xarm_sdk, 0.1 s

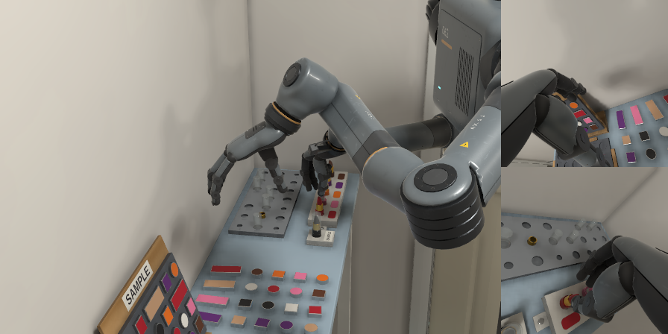R 339 -293 80, 0 1 -100, 40 -91 -1, 23, tips 17 27 123, 25 67 125, 6 67 125, -13 40 66. L 513 75 274, 0 0 -100, -100 0 0, 96, tips 17 13 122, 29 -106 123, 6 -107 125, -18 -107 121. Base. Camera 552 1168 821, -4 -91 -42, -100 6 -4
right.set_servo_cartesian([338.6, -292.5, 80.4, -179.5, 0.0, 23.8])
right.set_gripper_position(205)
right.move_thumb(16.6, 27.2, 123.0)
right.move_index(25.3, 67.1, 125.0)
right.move_middle(5.6, 66.7, 124.5)
right.move_ring(-13.1, 40.2, 66.4)
left.set_servo_cartesian([513.1, 75.4, 273.9, -180.0, 0.0, -90.0])
left.set_gripper_position(850)
left.move_thumb(16.9, 12.6, 122.0)
left.move_index(29.1, -106.0, 123.5)
left.move_middle(5.6, -106.9, 124.6)
left.move_ring(-18.0, -107.0, 121.0)
base.move(0.0, 0.0, 0.0)

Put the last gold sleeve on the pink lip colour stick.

right.set_servo_cartesian([378.1, -298.5, 79.3, -179.5, 0.0, 23.8])
right.set_gripper_position(203)
right.move_thumb(16.7, 26.9, 123.1)
right.move_index(25.3, 67.2, 125.0)
right.move_middle(5.6, 66.3, 124.6)
right.move_ring(-13.1, 40.2, 66.7)
left.set_servo_cartesian([513.8, 75.5, 273.6, -180.0, 0.0, -90.0])
